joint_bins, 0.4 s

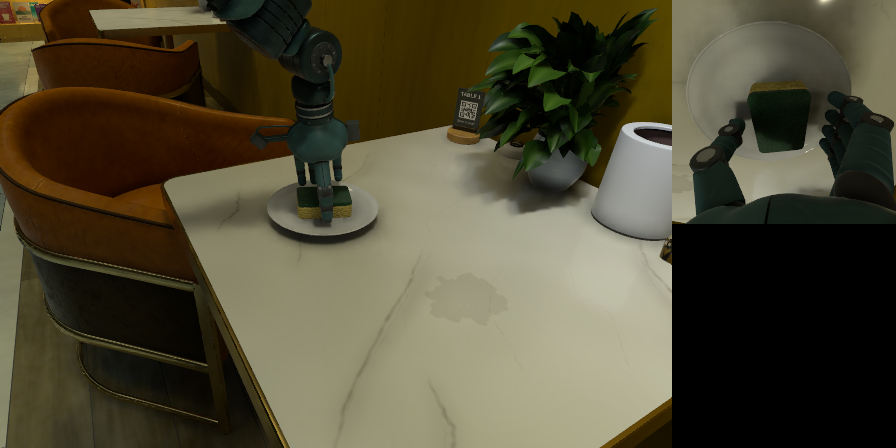R joints -6 51 81 -4 40 -61, 721 91 790, 14 6 -99, 34 93 11, 98, tips 0 -59 145, 35 57 147, 12 58 147, -12 57 147, -35 57 147. Camera 399 -550 1174, 41 74 -53, 88 -47 2

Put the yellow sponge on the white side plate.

128 114 127 127 143 129 202 128 128 128 128 128 128 128 128 128 128 128 128 128 128 128
